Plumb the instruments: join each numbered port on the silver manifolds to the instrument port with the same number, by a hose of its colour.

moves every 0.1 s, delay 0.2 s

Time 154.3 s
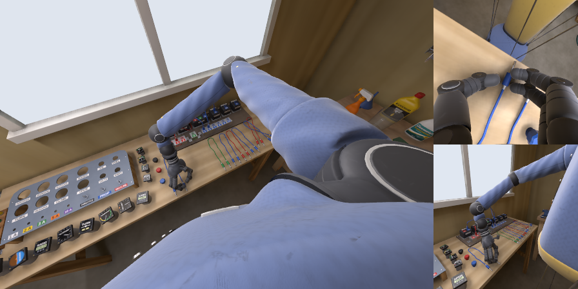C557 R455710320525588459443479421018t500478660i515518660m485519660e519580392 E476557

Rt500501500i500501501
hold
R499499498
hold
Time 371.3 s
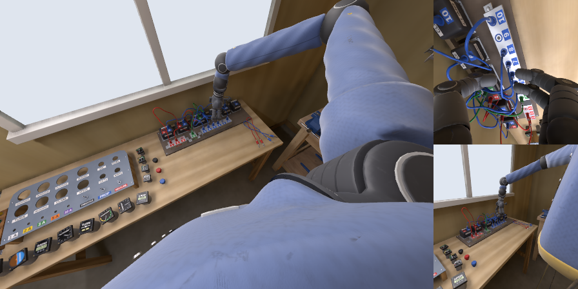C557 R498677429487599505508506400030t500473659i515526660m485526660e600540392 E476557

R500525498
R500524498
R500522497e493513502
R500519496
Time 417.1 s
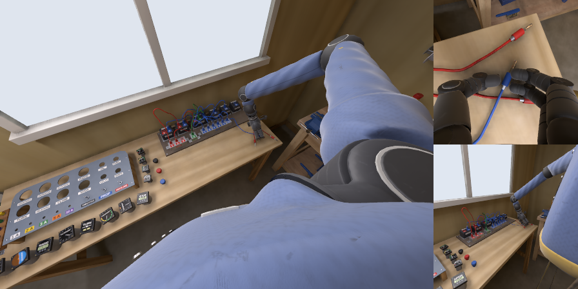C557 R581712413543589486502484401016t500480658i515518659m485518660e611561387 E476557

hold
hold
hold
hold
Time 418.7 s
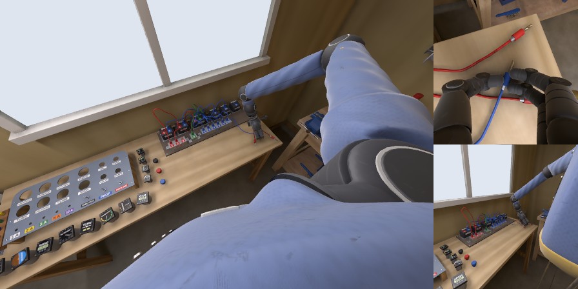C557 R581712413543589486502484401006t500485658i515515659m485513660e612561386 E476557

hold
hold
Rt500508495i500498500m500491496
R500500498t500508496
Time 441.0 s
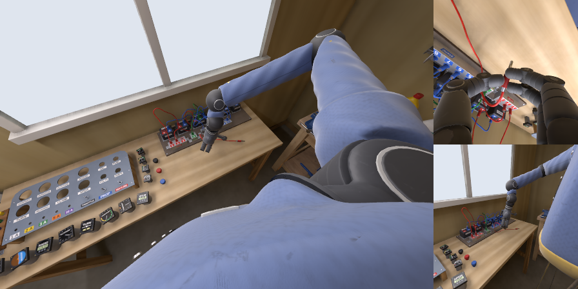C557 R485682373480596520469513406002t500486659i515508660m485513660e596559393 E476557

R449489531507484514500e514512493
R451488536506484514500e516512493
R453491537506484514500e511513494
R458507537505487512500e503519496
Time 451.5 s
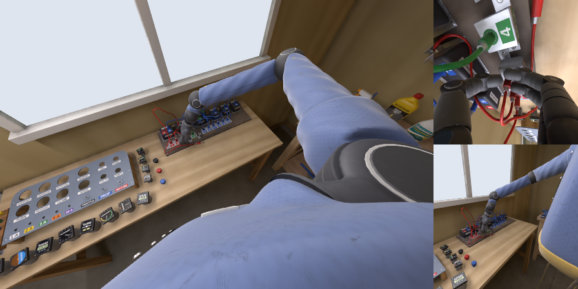C557 R442700400462592510510514402008t500482658i515507656m485520662e574575396 E476557

Rt500501501i500509505m500497500
Ri500509505
Ri500509505m500498499
Ri500509506
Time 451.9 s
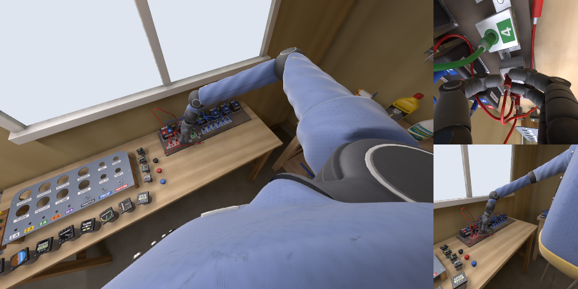C557 R442700400462592510510514402012t500482659i515514658m485518661e574575396 E476557

Ri500509506m500497499
Rt500496500i500515506m500502499
R499503498t500491499i500521505m500508498
R499505498501500500500t500492500i500523505m500509498
Ri500521505m500506500
R501504496i500520506m500502501
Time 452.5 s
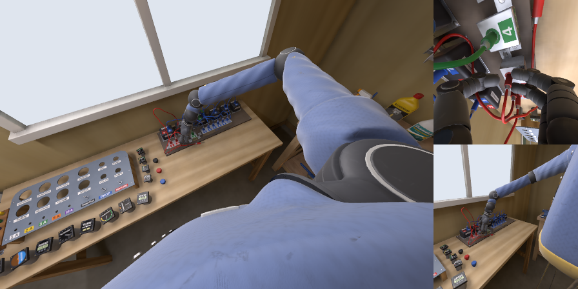C557 R442700400462592510510514402023t500476658i515520658m485522659e574574396 E476557

R504495492i500519507
R509484486501501499500
R516473476501503496500i500511505
R522466467500505492500i500495500e501476504
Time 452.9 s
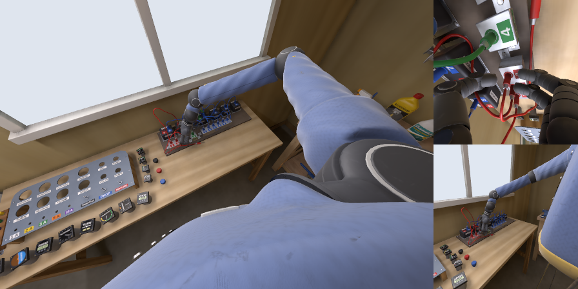C557 R443699400463592510510514402033t500473659i515531660m485526660e574574396 E476557

R530474467499508486500i500487497e485475506
R535488475499512480500i500487496e469478508
R537503487497515477500i500491497e460485507
R536513497496517476500e453491505
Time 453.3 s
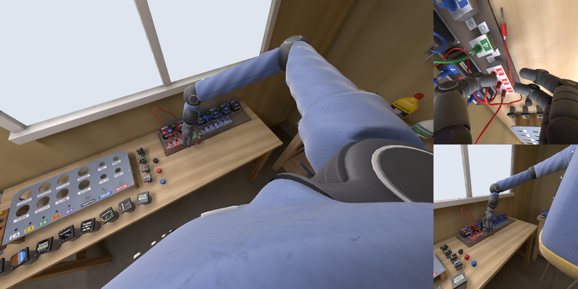C557 R454688387477596512503513401033t500473659i515532662m485526660e574565397 E476557

R529527507493515476500e444490504
R519536515491511477500e439500501
R508532517492506482500e449510498
R502522512495503489500e462509497
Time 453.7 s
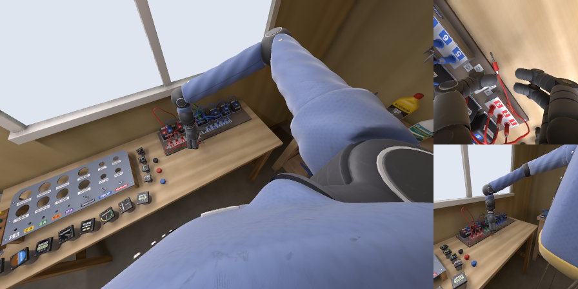C557 R469696388510599506485508401030t500473659i515526660m485526660e556560400 E476557

R500510505498501495500e477502498
hold
R501499499
hold
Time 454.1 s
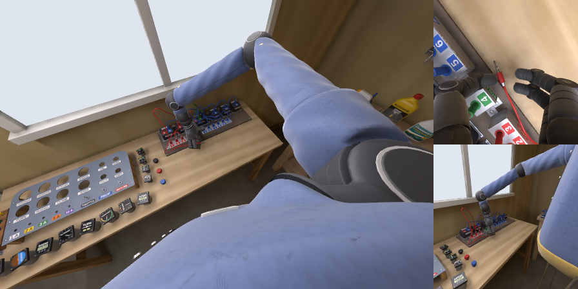C557 R471705392524597499482503402030t500473659i515526660m485526660e541563398 E476557

hold
R499499499500500499500
R499500499
R498502500
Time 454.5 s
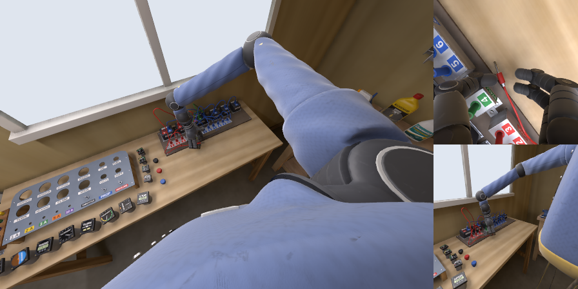C557 R471705392524597499482503402030t500473659i515526660m485526660e541562399 E476557

R499504501
R499504501
R499504501499500500500
R499504501
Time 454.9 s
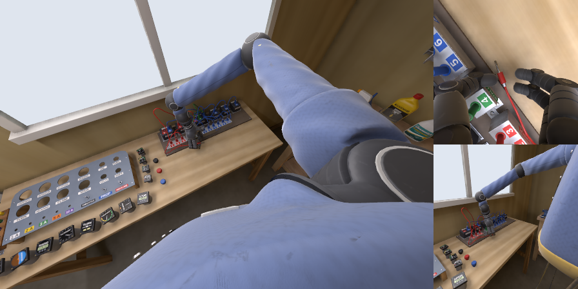C557 R471706393524597499482503402030t500473659i515526660m485526660e540563398 E476557

R499505500
R499504499
R500504499
R500503500
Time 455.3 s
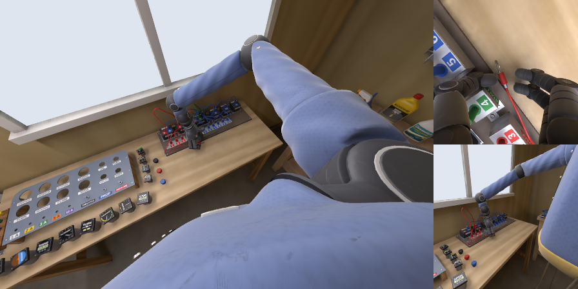C557 R471708393524597498482502402030t500473659i515526660m485526660e539565398 E476557

R500503499
R499502499
hold
R500498499
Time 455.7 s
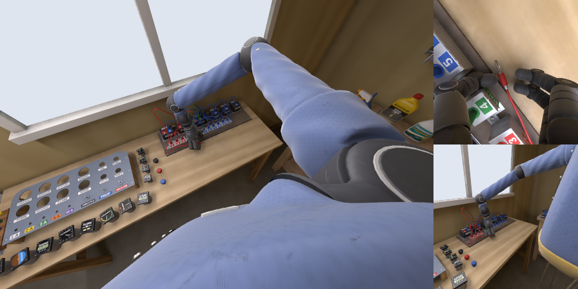C557 R471710393524597498482502402030t500473659i515526660m485526660e539566398 E476557

hold
hold
R499499498
hold
hold
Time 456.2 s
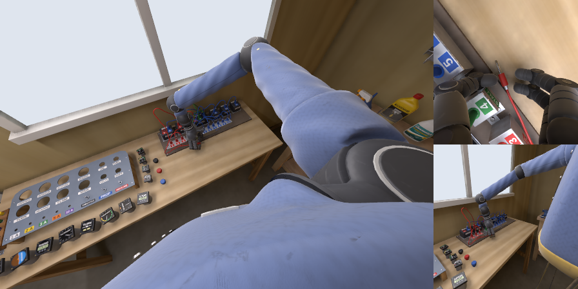C557 R471710394524597498482502402030t500473659i515526660m485526660e539566398 E476557

R500499495
R500498492499499501500
R500499487495499502500t500499500
R500500484492498503500
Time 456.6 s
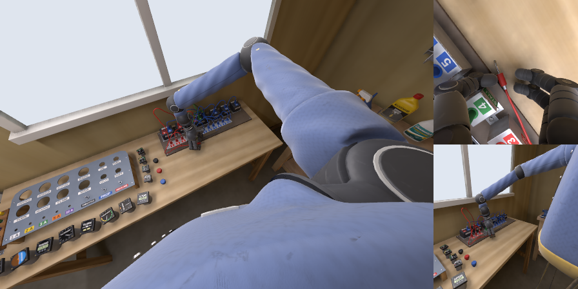C557 R471710392524597498482502402030t500473659i515526660m485526660e539567398 E476557

R500501483490495501500
R500502483490492498500t500500501
R500503481491489495500
R499504480492488493500e465498496
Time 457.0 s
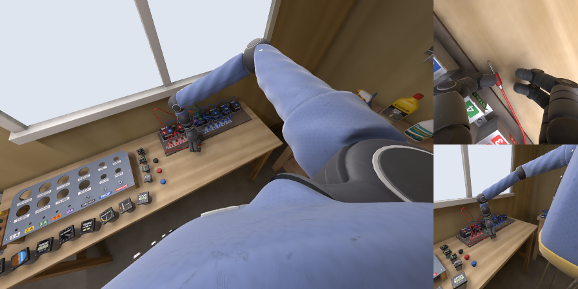C557 R471710387522597488487491401031t500472657i515526660m485526660e542568398 E476557

R497504483494489493500t500500504e461492496
R497505488495490494500e465494496
Rt500497505e479499497
Rt500495505
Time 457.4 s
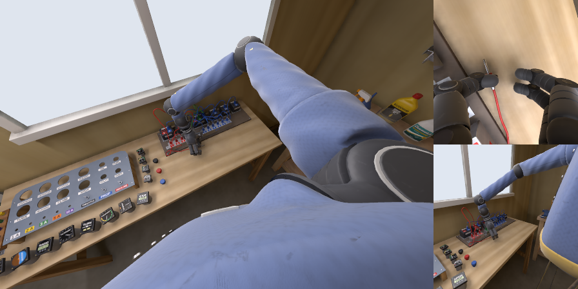C557 R471710381531594485498484401027t500476656i515526660m485526660e532565398 E476557

Rt500494505
Rt500493505
R501503498t500499504i500496500m500496500
R501497498t500501502i500495500m500495500
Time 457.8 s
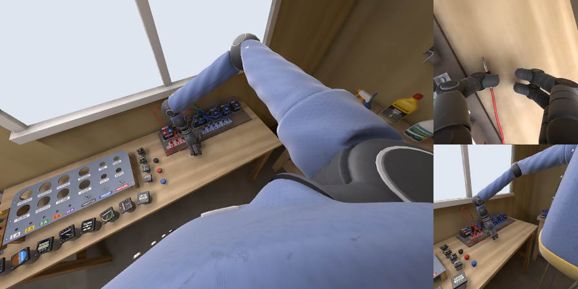C557 R472710381533593485501483401026t500477657i515526660m485526660e529564398 E476557

R501491500498502500500t500502502i500495500m500495500
R503488504500509506500t500499500i500499500m500499500
R506488509502517511500t500504497i500496498m500496498
R509492511504522514500t500510494i500491496m500491496
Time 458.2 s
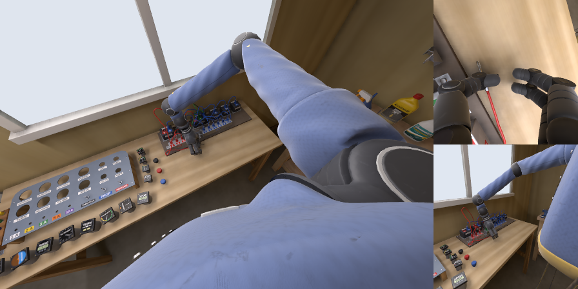C557 R472708381532593483499482402020t500479659i515521660m485521660e530563397 E476557

R508495511505524515500t500501500i500498500m500498500
R506497511507524515500t500504499i500495499m500495499
R506498511508524515500t500496503i500503502m500503502e568509493
R505499511509524514500t500497502e561508491
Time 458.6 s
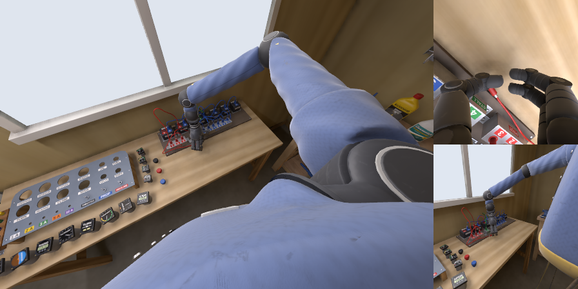C557 R474706385507598483472486405010t500483656i515516658m485516658e556563399 E476557

R504500511509523513500m500503502
R502504507507515509500
R501507503504507504500
R499505501
